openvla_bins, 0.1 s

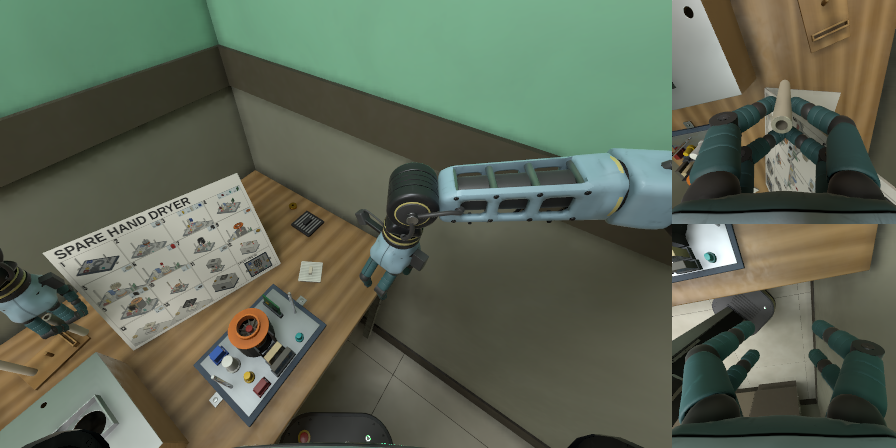R 103 102 526, 0 63 77, 72 -54 44, 58, tips 18 -38 130, 19 37 131, -19 37 131, -19 -37 131. L -549 192 551, -1 63 78, -65 -59 48, 9, tips 18 12 130, 19 -13 131, -19 -4 128, -19 7 129. Base. Camera 1542, 0 -63 -77

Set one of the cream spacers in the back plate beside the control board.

128 128 128 128 128 128 134 128 128 128 128 128 128 128 128 128 128 128 128 148 124 128 128 128 128 0 128 128 128 128 128 128 128 128 128 128 128 128 128 128 128
